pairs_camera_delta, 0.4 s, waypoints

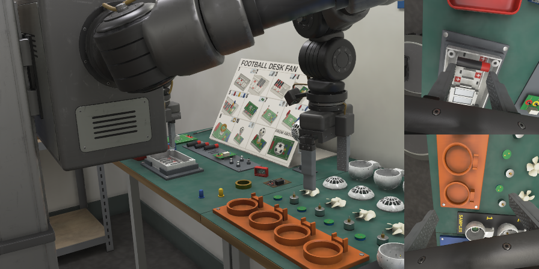R 227 71 926, 6 97 25, 67 -23 70, 110. L -116 30 1512, 7 96 26, 87 -18 46, 49. Base. Camera 469, -6 -97 -25

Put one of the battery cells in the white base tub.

R: position x=+0 y=+0 z=+0 rotation rx=+0.3 ry=-0.5 rz=+0.0 | L: position x=+0 y=+3 z=+1 rotation rx=+0.3 ry=+0.7 rz=+0.6 grip=-8 | base forward=+0 left=+0 turn_left=+0.0
